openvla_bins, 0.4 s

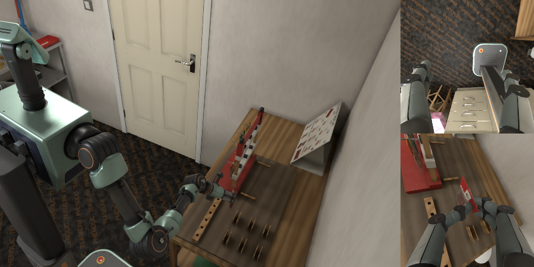R 128 277 1379, 64 35 69, 65 23 -72, 0, tips 0 2 141, 12 15 147, -12 18 146. L -639 127 1536, -9 73 68, 80 45 -39, 126, tips 0 75 145, 12 -74 147, -12 -74 147. Base. Camera 1329, 5 -75 -66

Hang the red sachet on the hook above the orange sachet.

108 61 164 139 130 138 0 128 128 128 128 128 128 128 128 128 128 128 128 128 128 128 255 128 128 128 128 128 128 128 128 128 128 128 128
